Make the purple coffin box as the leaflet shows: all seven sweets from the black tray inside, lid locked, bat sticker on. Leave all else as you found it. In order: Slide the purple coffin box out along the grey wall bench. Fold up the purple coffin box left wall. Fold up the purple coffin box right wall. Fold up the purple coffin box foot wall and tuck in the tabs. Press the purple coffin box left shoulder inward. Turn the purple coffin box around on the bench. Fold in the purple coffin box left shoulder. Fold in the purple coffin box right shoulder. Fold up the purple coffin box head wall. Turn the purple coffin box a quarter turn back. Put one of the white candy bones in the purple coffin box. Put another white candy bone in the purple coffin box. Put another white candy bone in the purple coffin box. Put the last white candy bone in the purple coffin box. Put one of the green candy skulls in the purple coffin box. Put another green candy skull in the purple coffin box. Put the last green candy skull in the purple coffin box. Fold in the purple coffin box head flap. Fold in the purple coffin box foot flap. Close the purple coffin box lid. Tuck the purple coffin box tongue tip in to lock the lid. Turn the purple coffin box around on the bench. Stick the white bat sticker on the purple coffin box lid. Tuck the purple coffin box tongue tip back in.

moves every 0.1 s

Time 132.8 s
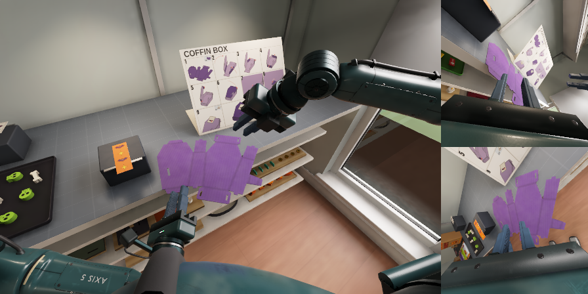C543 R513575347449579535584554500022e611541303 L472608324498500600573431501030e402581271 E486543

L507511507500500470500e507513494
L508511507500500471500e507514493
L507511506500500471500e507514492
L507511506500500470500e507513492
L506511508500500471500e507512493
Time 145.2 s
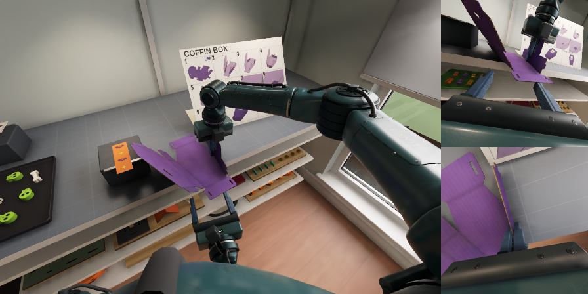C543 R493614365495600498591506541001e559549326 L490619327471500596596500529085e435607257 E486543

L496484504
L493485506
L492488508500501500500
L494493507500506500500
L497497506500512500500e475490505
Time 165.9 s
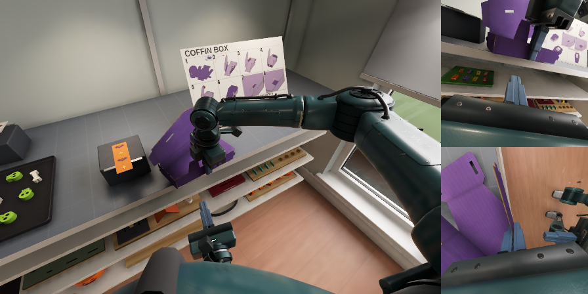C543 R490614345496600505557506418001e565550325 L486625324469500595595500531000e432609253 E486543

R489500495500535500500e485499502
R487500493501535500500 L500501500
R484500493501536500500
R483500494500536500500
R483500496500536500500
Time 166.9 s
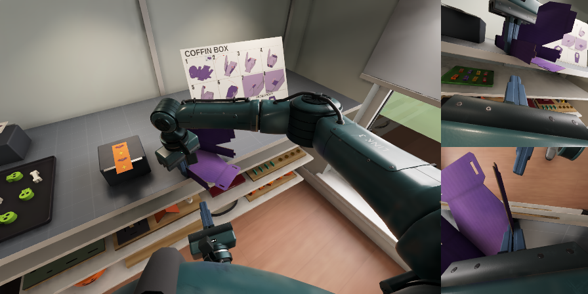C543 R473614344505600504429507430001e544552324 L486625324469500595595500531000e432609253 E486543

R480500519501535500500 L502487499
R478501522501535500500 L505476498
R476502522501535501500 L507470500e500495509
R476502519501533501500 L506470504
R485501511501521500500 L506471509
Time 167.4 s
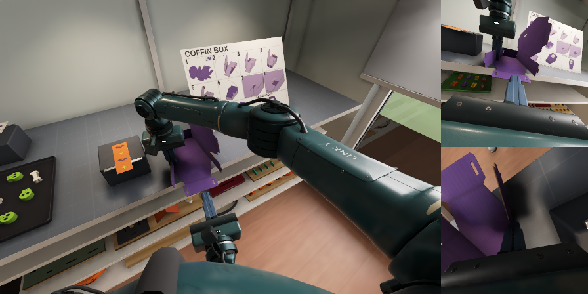C543 R461615355507600500401507485001e524553319 L489612325469500595595500531000e432607256 E486543

L505474511
L504484508
R500501501
hold
L500500500
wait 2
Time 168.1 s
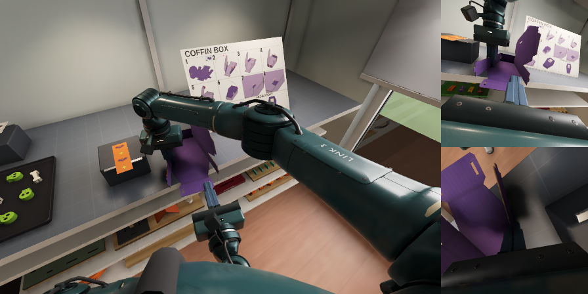C543 R460615355507600500401507487001e521553317 L490606327469500595595500531000e434606259 E486543

L512504511
L525509523
L529510529
L524509531500499499500
L511506535
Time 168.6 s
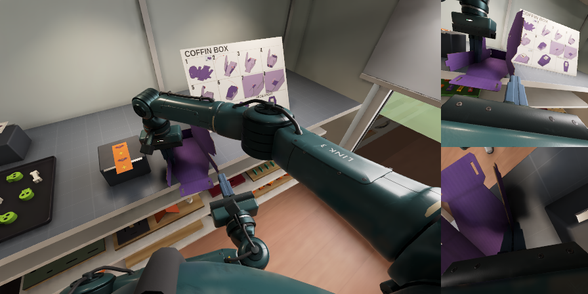C543 R460615355507600500401507487001e521553317 L500610338468500595595499532000e447604263 E486543

L497503535
L485502519
L478501500
L474501494e473502498
L473501498
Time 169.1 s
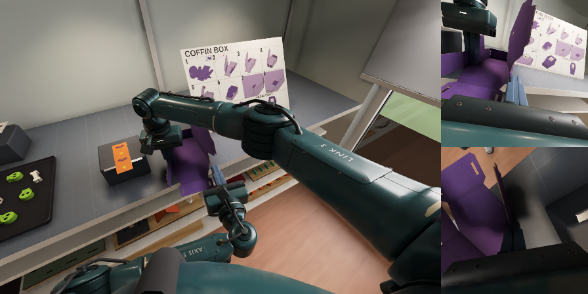C543 R460615355507600500401507487001e521553317 L494611346468500595595499532000e441602266 E486543

L473500505
L472501510
L475502510
L479503509499495501500
hold
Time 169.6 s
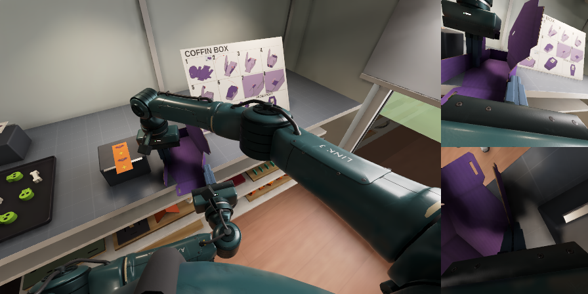C543 R457614355503600501401503485001e520553317 L488610346472500596596497528000e434602265 E486543

hold
hold
L495504500
L507503492
L512502480
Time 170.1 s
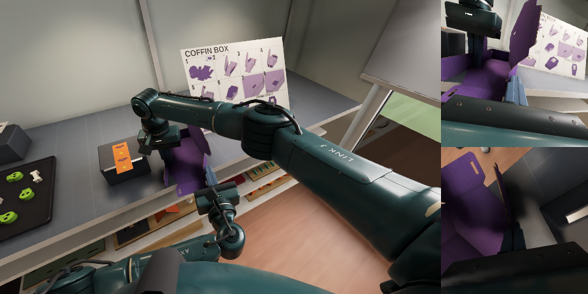C543 R459615355504600501401504487001e521553317 L489611345470500595595498530000e437603265 E486543

L511501471
L507501479
hold
hold
hold
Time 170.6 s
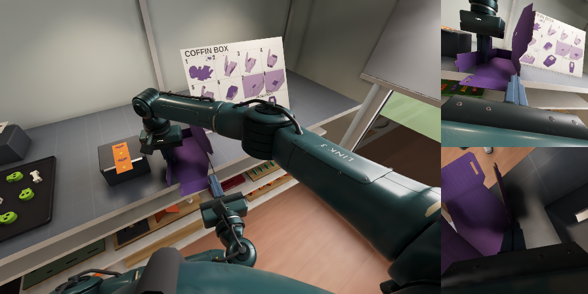C543 R460615355507600500401507487001e521553317 L493611337468501595595499532000e440605262 E486543

L500499500
hold
L499499501499501499500
L492496504496504498500
L486492508492508497500
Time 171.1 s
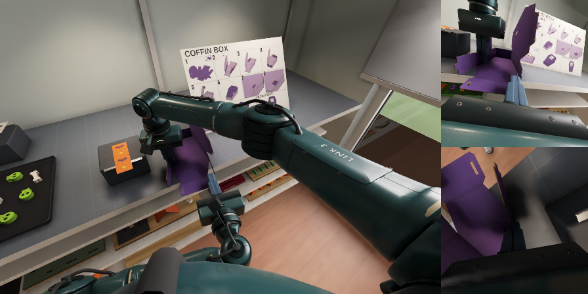C543 R460615355507600500401507487001e521553317 L490610338471505596596498529000e437605262 E486543

L486493515489510496500
L489497522489510496500
L492500526490510496500
L492501527491509497500
L491501527494505498500
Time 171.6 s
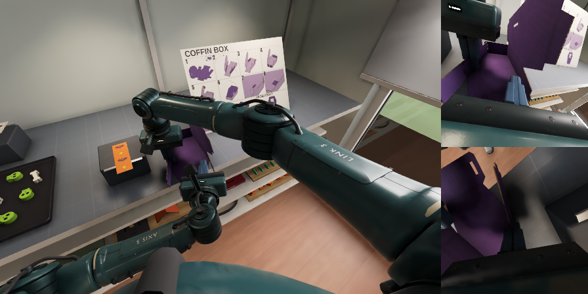C543 R460615355507600500401507487001e521553317 L485609350489525596599495513000e424600265 E486543

L491500527e493488512
L496500518e499492509
L503499508
L507500502
L507500502
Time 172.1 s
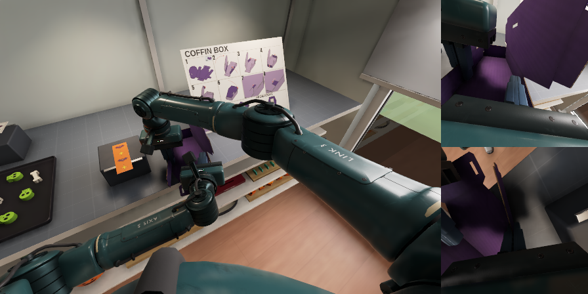C543 R460615355507600500401507487001e521553317 L484609357489526596599495513000e424596269 E486543

L507500502
L507500502
hold
L503499500500501500500
hold
hold
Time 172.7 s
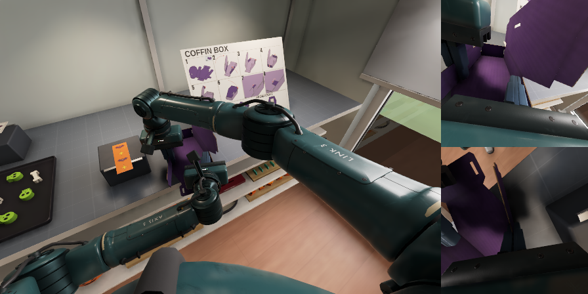C543 R460615355507600500401507487001e521553317 L486609358489526596599495513000e427596270 E486543

R499501500 L503499501
L505499501
hold
L503499498
L498500489
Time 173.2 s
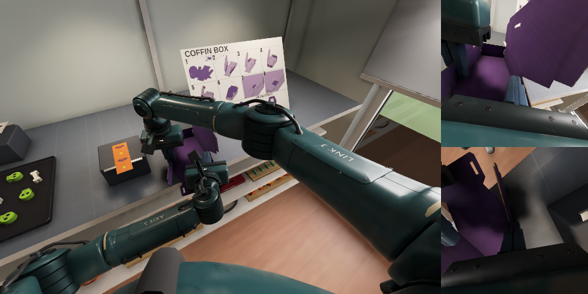C543 R461615355508600500401508487001e521553317 L487609357489526596599495513000e427596270 E486543

L494500479501500500500
L496501474504496501500
L503500473508493502500
L509500472511491502500
L510500473511489502500
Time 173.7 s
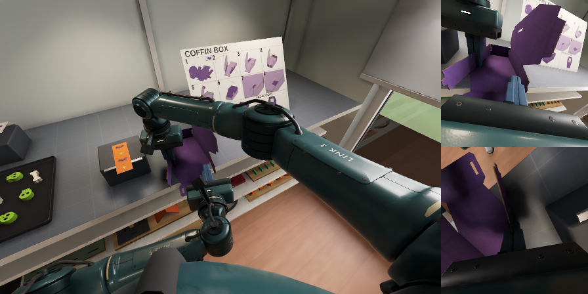C543 R460615355507600500401507486001e521553317 L488609343479513597597496522000e429602264 E486543

L514502478511489502500
L518502483510490502500
L513501490507494502500
hold
hold
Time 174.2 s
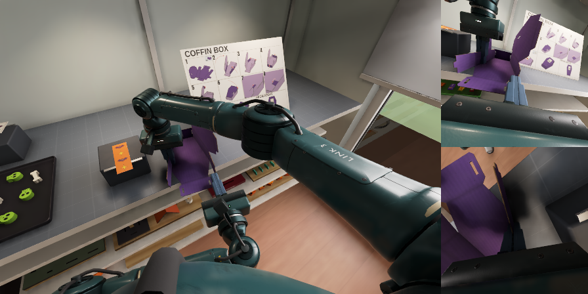C543 R460615355507600500401507486001e521553317 L494609337468500595594495532000e441605262 E486543

hold
L511501506
L519502513500499500500
L513502521501499501500
L498501525
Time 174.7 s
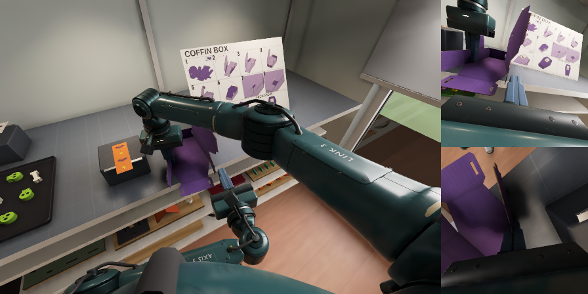C543 R460615355507600500401507486001e521553317 L498610343466499594594496534000e447603264 E486543

L486501515
L482501501
L479501496e478501499
L480501498
L487500500
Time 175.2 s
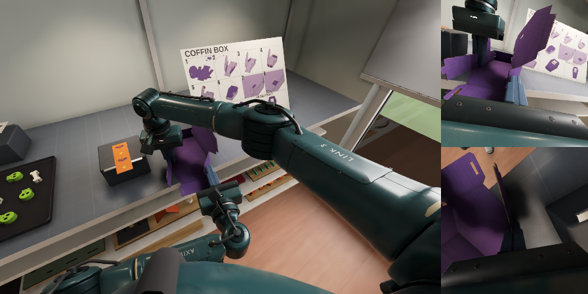C543 R460615355507600500401507486001e521553317 L489610345467499594594496533000e439603265 E486543

hold
hold
hold
L493500502497500499500
L486500505493500498500
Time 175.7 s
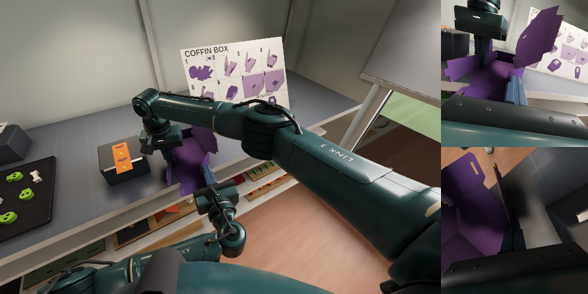C543 R460615355507600500401507486001e521553317 L487610345467501594594496533000e437603265 E486543

L483499508491500497500
L485498509491500497500
L491499506494500498500
hold
hold
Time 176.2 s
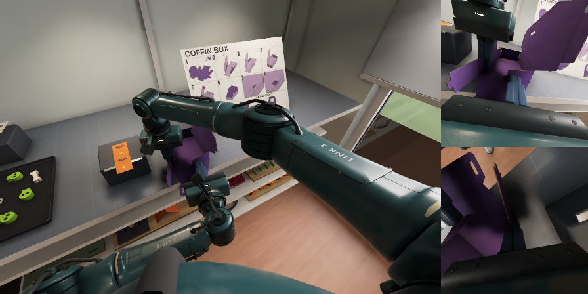C543 R460615355507600500401507486001e521553317 L482610348467514593594496534000e432602265 E486543

L507501496505500502500
L515502491510500504500
L521501487510500503500
L522500485507499502500
L518500480
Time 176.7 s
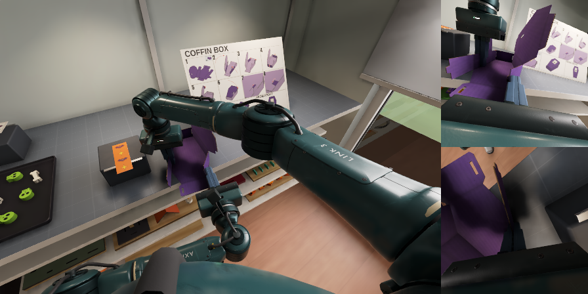C543 R460615355507600500401507486001e521553317 L490610342466500594594496534000e439603264 E486543

L511501476501500500500
L504501483
hold
L500500500
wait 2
L480501493
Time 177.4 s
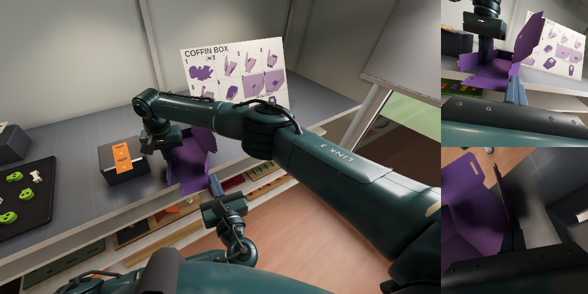C543 R460615355507600500401507486001e521553317 L492610336467500594594496533000e440605261 E486543

L460502486e458500490
L451503483
L452502483500500499500
L452502483
L453502487500500499500
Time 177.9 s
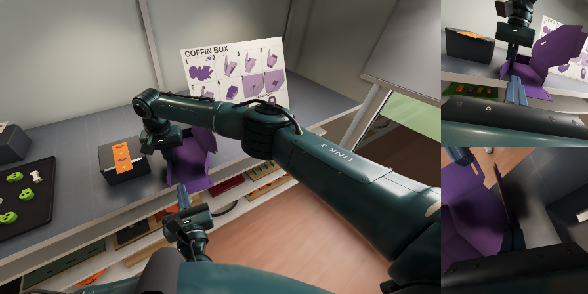C543 R460615355507600500401507486001e521553317 L469611328467501594594495533000e416604253 E486543

L461502507
L473502525499500500500e481487506
L495500524
L515499513500500500500
L524498509
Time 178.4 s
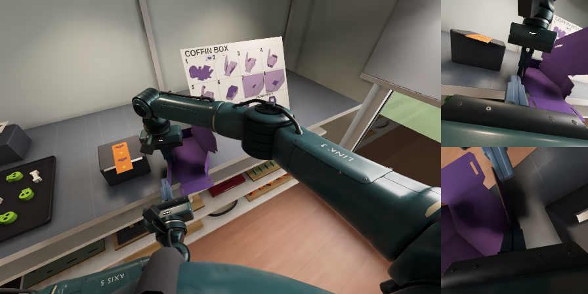C543 R460615355507600500401507486001e521553317 L460611334467501594594495533000e410600254 E486543

L523498513
L519499518
L514499520
L508499513
L502500502
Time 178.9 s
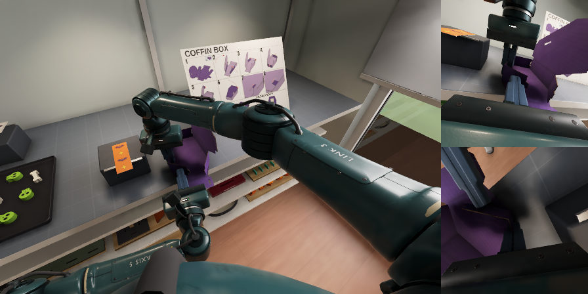C543 R460615355507600500401507486001e521553317 L469611342467501594594495533000e419601260 E486543

L495501487
L491501474
L497500467
L507499470e499505490
L516499484e511505500
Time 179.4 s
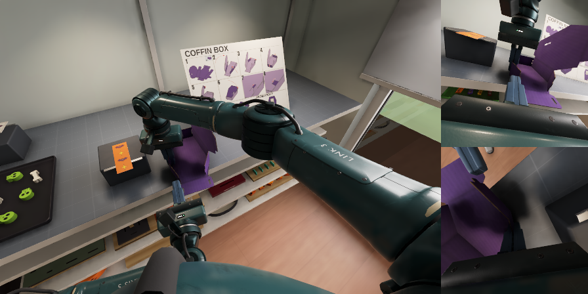C543 R460615355507600500401507486001e521553317 L468611330468501595594495532000e416603254 E486543

L522499499e520504507
L520499511
L513499517
L502500521
L495501522500500499522
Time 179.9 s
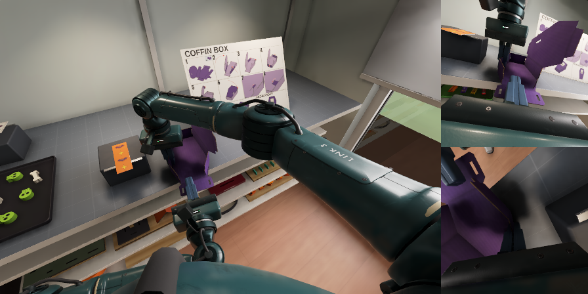C543 R460615355507600500401507486001e521553317 L476610335467501594594495533000e424604259 E486543

L497501516
L503500507
L505499502
L504499501
L502500501
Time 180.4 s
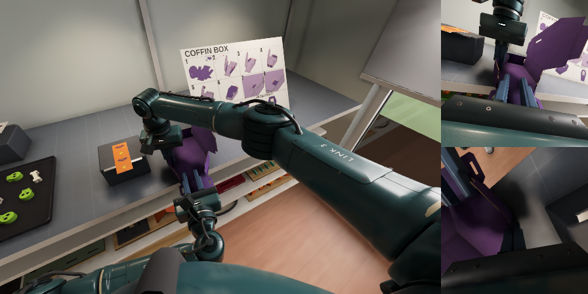C543 R460615355507600500401507486001e521553317 L476610340467501594594494533022e425603260 E486543

hold
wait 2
L500500500500500501504
hold
L502500501500500500500
L504500502
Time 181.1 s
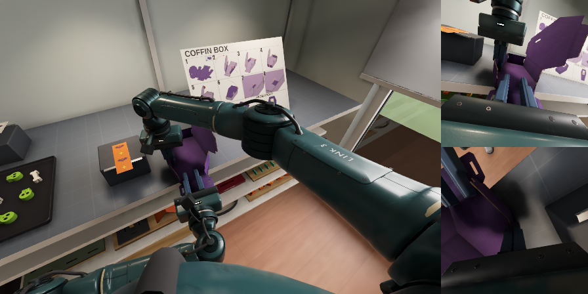C543 R460615355507600500401507486001e521553317 L477610340467501594594495533022e426603261 E486543

L506500502
L507499502
L505500502
L502500501
hold
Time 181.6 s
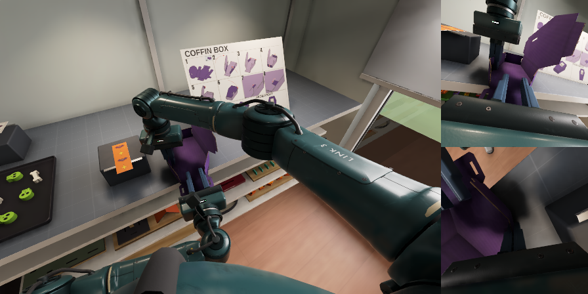C543 R460615355507600500401507486001e521553317 L479610341467501594594494533026e428603261 E486543

hold
hold
L500500500500500500522
hold
hold
hold
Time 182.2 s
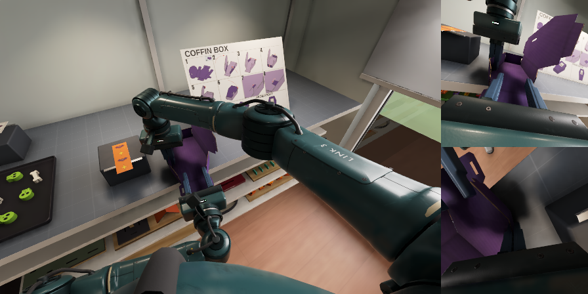C543 R460615355507600500401507486001e521553317 L479610341467501594594494533048e428603261 E486543

hold
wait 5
L500500500500500500482
hold
hold
hold
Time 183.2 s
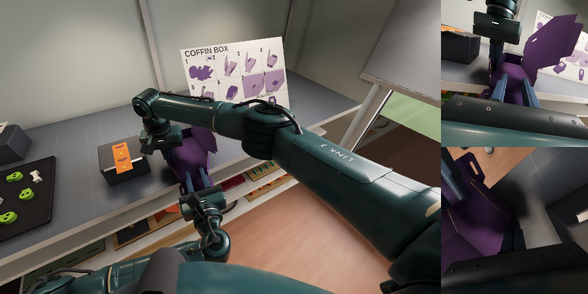C543 R460615355507600500401507486001e521553317 L479610341467501594594494533030e428603261 E486543

hold
hold
L502500493
L505500480
L507500470
L507500467500499499500
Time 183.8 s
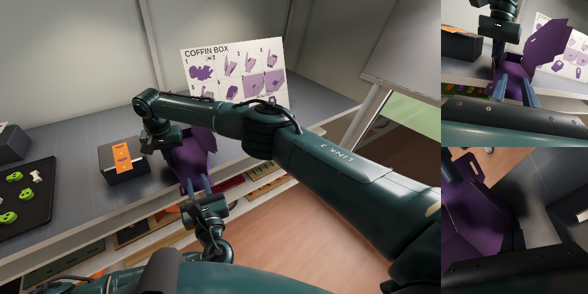C543 R460615355507600500401507486001e521553317 L481610333467501594594494533030e428605258 E486543

L505500474e502504493
L503499488e500501498
hold
hold
hold
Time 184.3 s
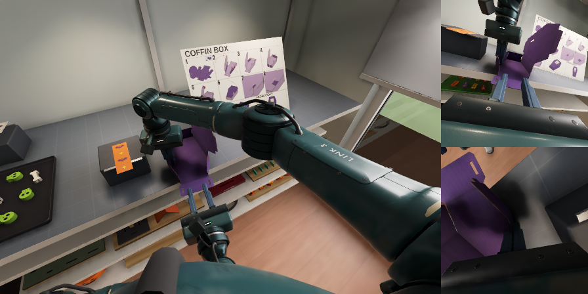C543 R460615355507600500401507486001e521553317 L483610327467501594594494533030e429606256 E486543

L502515496
L504529494
L501528505
L496516518
L494498517
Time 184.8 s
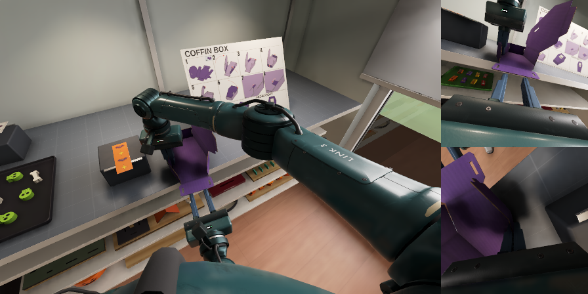C543 R460615355507600500401507486001e521553317 L482620330466501594594494534030e431608255 E486543

L495483509
L495478510
L494480514500501501500
L494487514
L495494512500500500500
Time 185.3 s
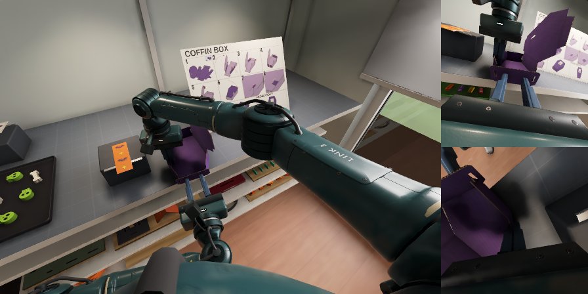C543 R460615355507600500401507486001e521553317 L480611336467501594594494533030e428605259 E486543

L497498507
hold
hold
L498499504
L497499507e498496506
hold
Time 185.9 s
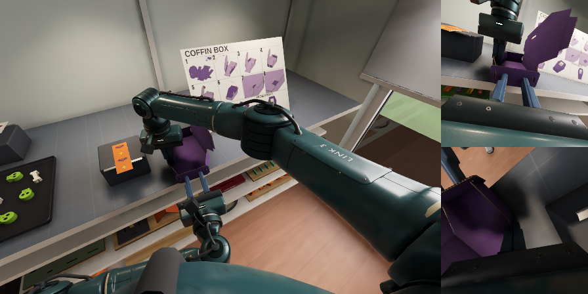C543 R460615355507600500401507486001e521553317 L479611338467502594594494533030e427604260 E486543

hold
hold
L502496490
L506492475
L511491466
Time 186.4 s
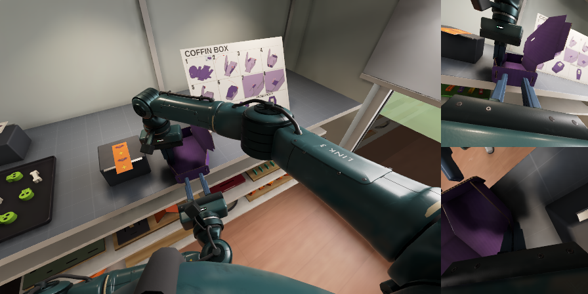C543 R460615355507600500401507486001e521553317 L480609333467501594594494533030e427605259 E486543

L510491468
L506495481
L502499493
hold
hold
hold
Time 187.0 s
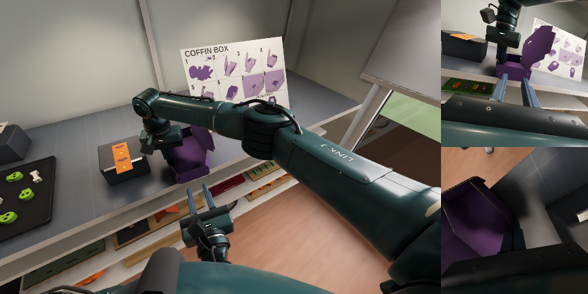C543 R460615355507600500401507486001e521553317 L483606324467501594594494533030e429607256 E486543

R507500497500485501500 L490484498500500498510
R514499495499470502500e529499513 L479471496498500494500
R520499494499464502500e535498514 L470476495494498482500
R522500494499464502500e534498512 L465489494491496471500
R524500495498464501500 L462495492489494465500
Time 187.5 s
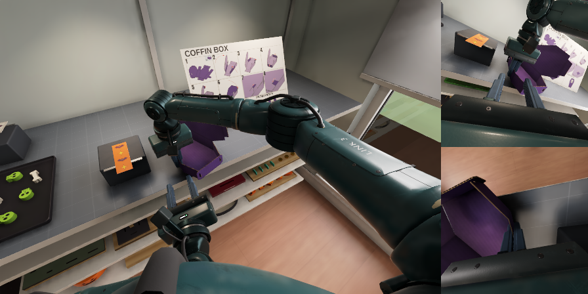C543 R468614352503600502419504442001e535553323 L472598322467517593589474537040e420606252 E486543

R525500498498465501500 L463497491489492465500
R526500500498465501500 L463497491489490466500e486501481
R527500502498464501500 L463497491488487467500
R527500504498464500500 L462497490487485468500
R526500505497465500500 L464498490487483470500
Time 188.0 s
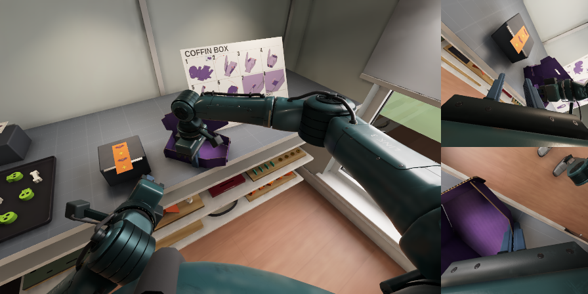C543 R482614353500600501472501404001e551553325 L452596317473556578549438562040e413607242 E486543

R520500506497470500500 L468498491489484475500
R514501506498474500500 L473498492490485480500
R510502506499477500500 L478498494491487483500e483489512
R506501504499486500500 L483498495492488486500e442460522
R503501502 L483499495492489489500e440455518
